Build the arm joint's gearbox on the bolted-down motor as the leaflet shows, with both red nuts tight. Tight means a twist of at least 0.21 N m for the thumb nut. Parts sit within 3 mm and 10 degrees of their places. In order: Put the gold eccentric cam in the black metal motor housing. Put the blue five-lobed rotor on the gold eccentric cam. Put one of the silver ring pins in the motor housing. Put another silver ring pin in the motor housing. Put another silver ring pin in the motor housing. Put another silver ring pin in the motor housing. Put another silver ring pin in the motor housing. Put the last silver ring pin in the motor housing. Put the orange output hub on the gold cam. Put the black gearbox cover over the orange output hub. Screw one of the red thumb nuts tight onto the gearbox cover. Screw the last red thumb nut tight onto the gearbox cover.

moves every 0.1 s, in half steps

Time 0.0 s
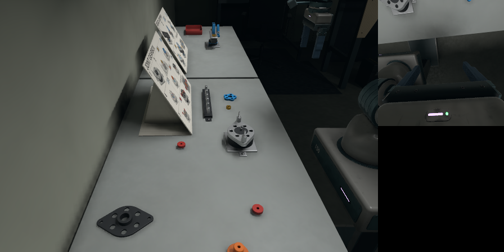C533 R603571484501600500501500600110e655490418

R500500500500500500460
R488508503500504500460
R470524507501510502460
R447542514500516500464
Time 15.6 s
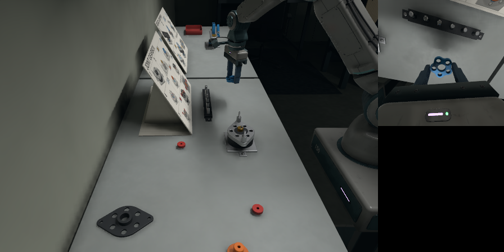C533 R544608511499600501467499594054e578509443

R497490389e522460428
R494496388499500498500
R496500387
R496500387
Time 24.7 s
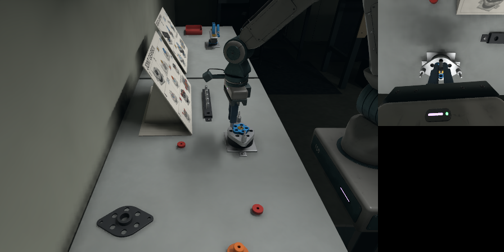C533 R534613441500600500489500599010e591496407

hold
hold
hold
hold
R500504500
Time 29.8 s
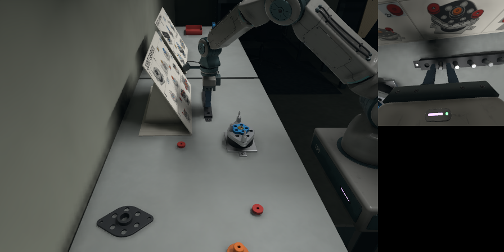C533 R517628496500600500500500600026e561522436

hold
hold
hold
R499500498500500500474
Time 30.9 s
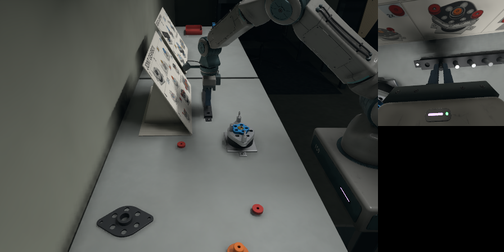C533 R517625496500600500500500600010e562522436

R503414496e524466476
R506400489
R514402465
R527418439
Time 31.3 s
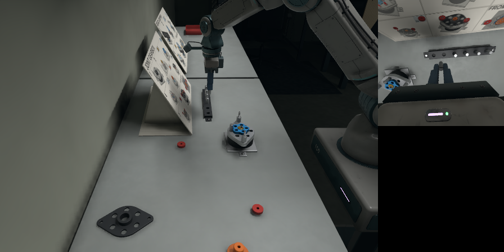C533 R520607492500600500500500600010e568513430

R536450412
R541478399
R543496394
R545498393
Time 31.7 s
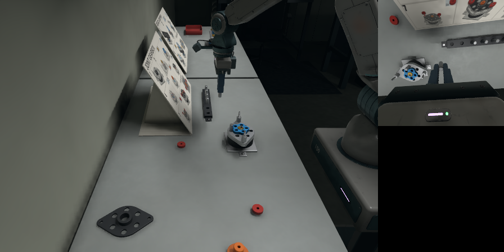C533 R528602472499600500500500600010e581502419

R545498393
R544502396e564466457
R539522409
R530542427
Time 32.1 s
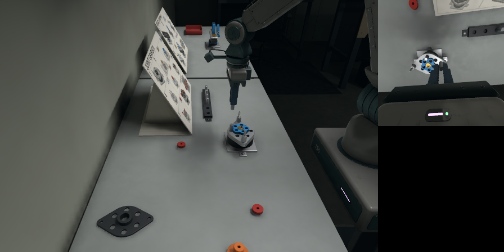C533 R537605452500600500500500600010e594495411

R518552458
R506548484
R502530499
hold
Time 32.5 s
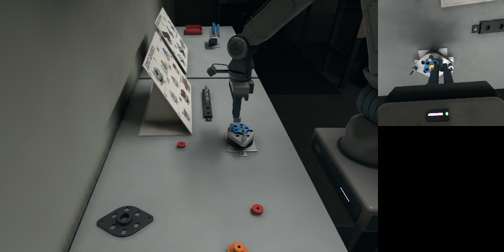C533 R538613449500600500500500600010e591496410

R500500500
hold
hold
hold
hold
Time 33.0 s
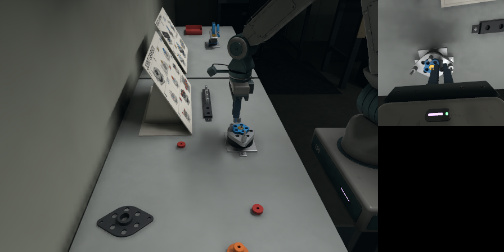C533 R538613449500600500500500600010e591496410

R502504499502500499500
R502510499
R502512499
R500512500
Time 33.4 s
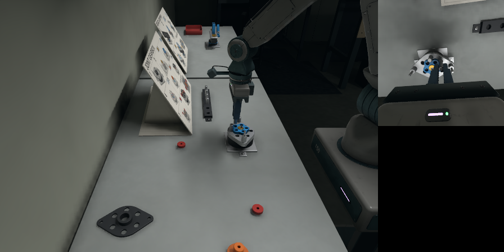C533 R538615448500600500500500600010e590497409

R501510502
R501510502
R500510500
R500512500
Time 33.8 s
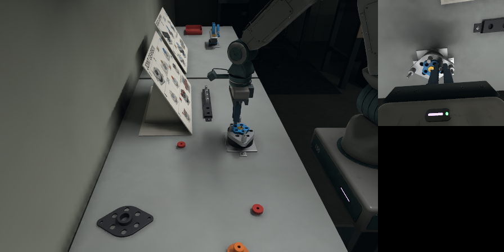C533 R538617449500600500500500600010e589497410

R500512500
R500512500
R500512500
R500512500
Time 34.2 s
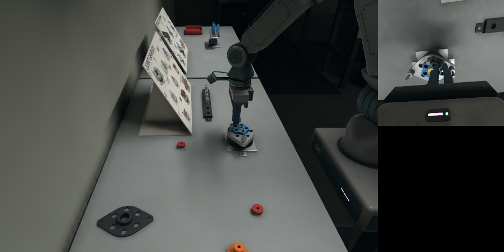C533 R538619449500600500500500600010e587498410

hold
hold
R500500500
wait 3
R500500500500500500510
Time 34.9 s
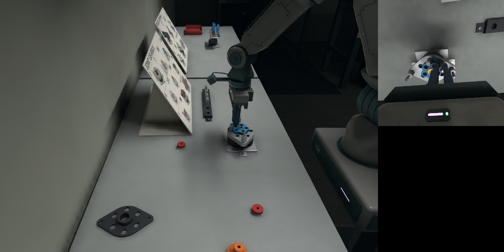C533 R538620449500600500500500600010e587498410

hold
hold
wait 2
R500482500
R499460503
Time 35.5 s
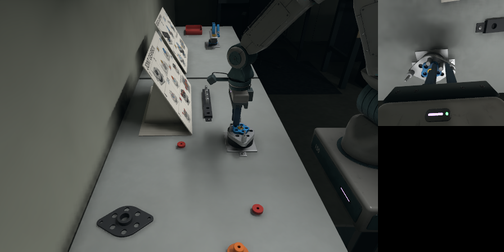C533 R538619449500600501500499600020e587498410

R492442521
R484442547500500500507
R474460576
R467484595
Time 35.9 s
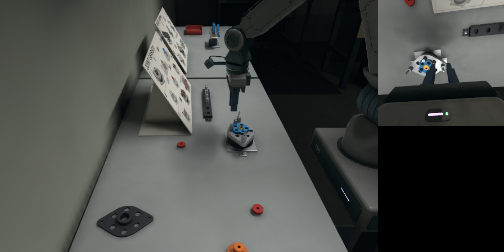C533 R535608457500600501500499600027e590497412

R462498604
R462502608
R462500608
R462502608e442546556
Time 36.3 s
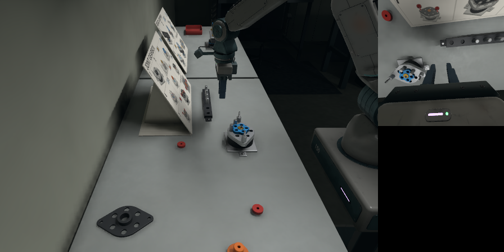C533 R528608478501600500500500600027e578504422

R461504606e446552558
R463510605e450556563
R467530595e453560566
R472552582e457562564
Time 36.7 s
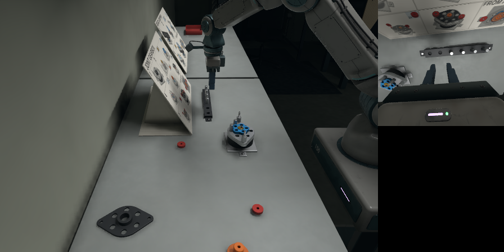C533 R520610499501600500500500600027e567515434

R481560553e466552546
R490554527e480536527
R498532505e489516510
R500514500
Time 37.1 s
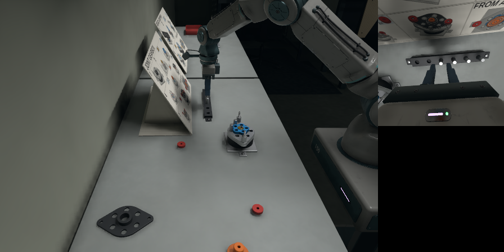C533 R517621506501600500500500600027e562524441

hold
hold
R502516499498500501500
R503532501
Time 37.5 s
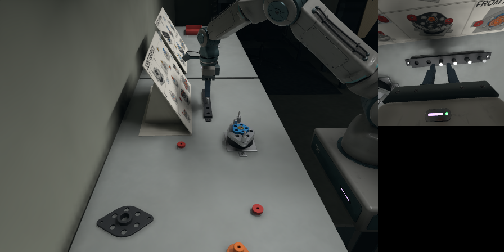C533 R517623506500600500500500600027e562524441

R503540501
R500532500
R499520498
hold
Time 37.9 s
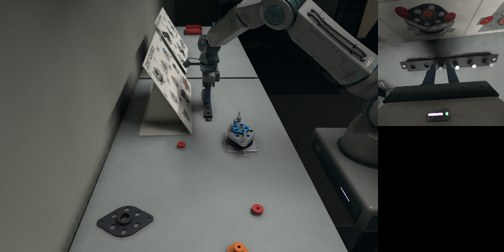C533 R517628506500600500500500600027e560527443

R500502500
hold
R500500500500500500473
hold
hold
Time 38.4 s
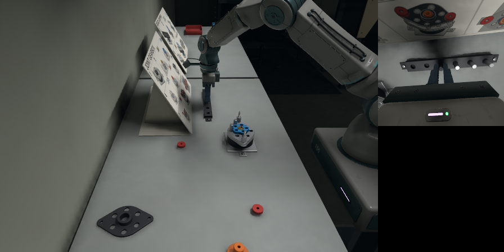C533 R517628506500600500500500600010e560527443

hold
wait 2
R500476500
R500446500
R501414497
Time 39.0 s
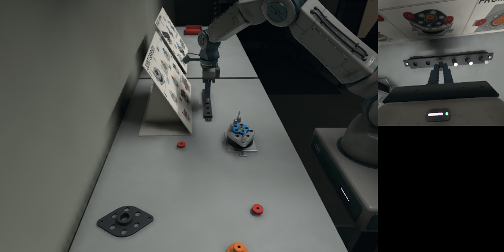C533 R517622506500600500500500600010e562524442

R503400488
R510402464e533448456
R519418436
R524450409
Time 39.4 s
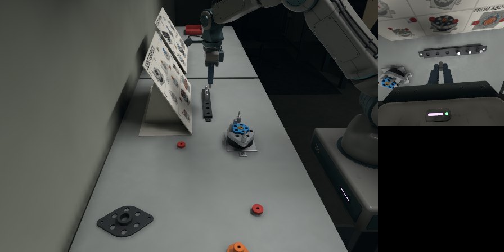C533 R520604497500600500500500600010e569514434

R529476396
R531494391
R532498388
R532500388
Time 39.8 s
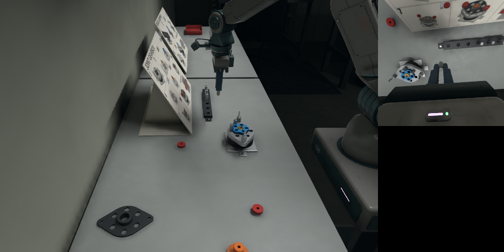C533 R526602475500600500500500600010e579503421

R532500388
R532498388e558466449
R532498388
R529498387
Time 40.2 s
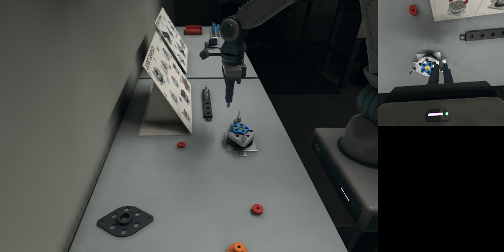C533 R533602453500600500500500600010e592496411

R529504392
R526522404
R522542424
R513552457
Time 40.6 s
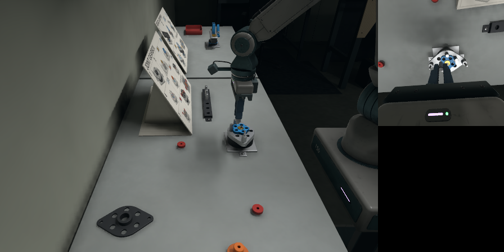C533 R538608435500600500500500600010e600493407

R506548484
R502530499500500500500
hold
R500500500
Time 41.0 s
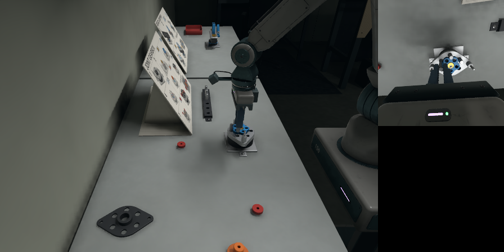C533 R538613434500600500500500600010e596494406

hold
hold
R500502500
R500506500
R500510500
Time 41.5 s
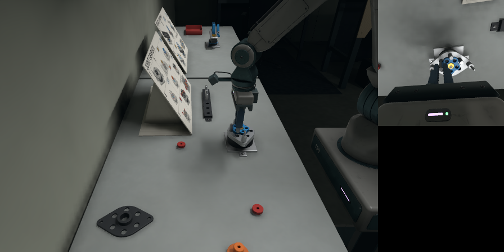C533 R538614434500600500500500600010e596494406

R501512502
R501512502
R500512500
R500510500
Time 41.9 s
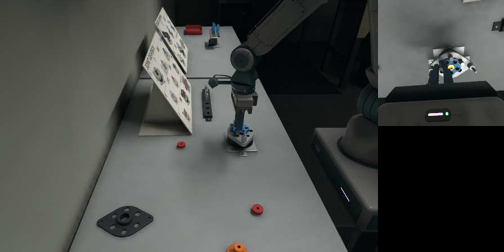C533 R538616434500600500500500600010e594495406

R500510500
R500510500
R500512500
R500512500
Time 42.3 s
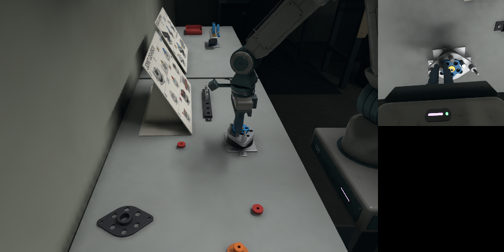C533 R538619434500600500500500600010e592496406

R500512500
R500508500
hold
hold
R500502500500500500510
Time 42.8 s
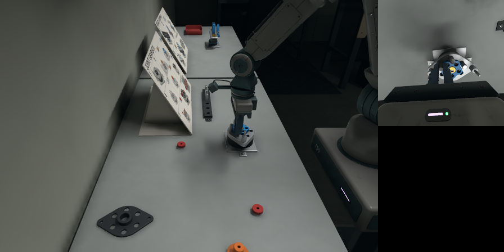C533 R538620434500600500500500600010e591497406

hold
hold
hold
R501486502
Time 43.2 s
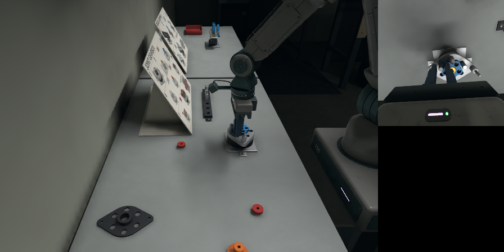C533 R538620434500600500500500600020e591497406

R500464500
R496444515
R490438540
R482452570499500498507
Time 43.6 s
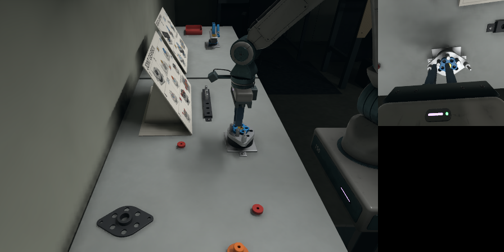C533 R537611438500600500500500600020e596494407

R475476593e466514518
R473496607
R473502612
R473502612
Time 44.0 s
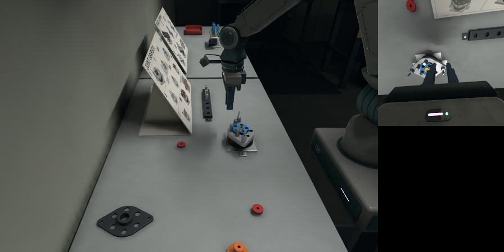C533 R532607458501600499500501600027e587498413

R473502612
R472500610
R474500611
R474500609501500502500
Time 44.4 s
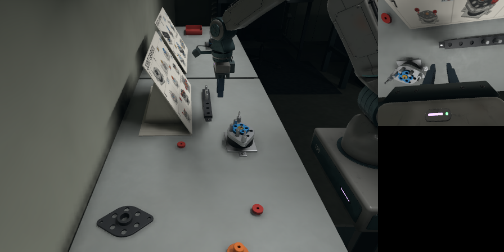C533 R526607480501600499500501600027e577505423

R473502612
R473502612e457552564
R472508610
R475524602
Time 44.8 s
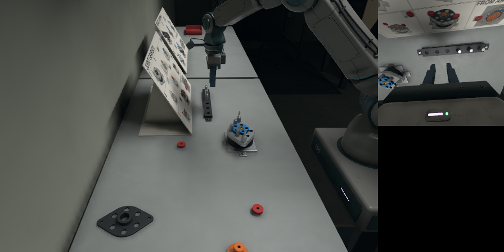C533 R521608502501600499500501600027e568516437

R478548590
R486560564
R491558533
R496540511
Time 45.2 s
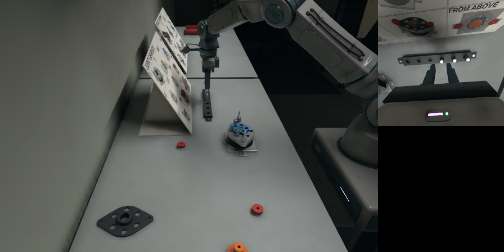C533 R517618516501600499499501600027e562527448

R499520503
hold
hold
hold
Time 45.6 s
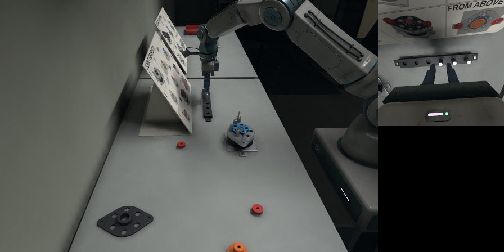C533 R517621516500600500499500600027e562529449

hold
R502514499
R504530498
R504538498
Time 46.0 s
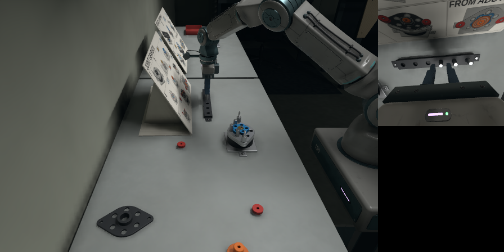C533 R518625516500600500499500600027e561529449

R501532497
R500518500
R500508500
hold
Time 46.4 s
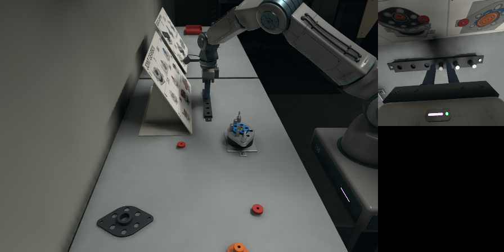C533 R518628516500600500499500600027e560531450

hold
R498500501501500502473
hold
R500500500
